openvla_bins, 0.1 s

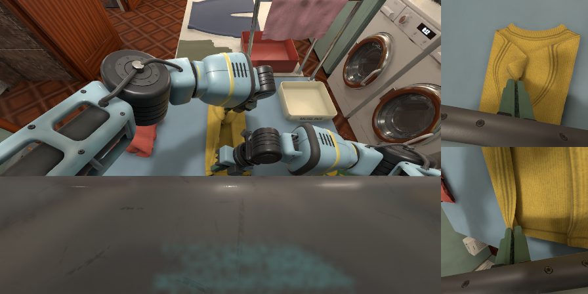R -18 74 505, -62 36 69, 78 29 55, 3. L 31 -161 602, -41 8 91, 90 20 38, 3. Base. Head 0 63. Camera 1317, 0 -45 -89

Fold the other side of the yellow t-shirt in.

128 128 128 128 127 129 1 128 128 129 128 128 128 0 128 128 128 128 128
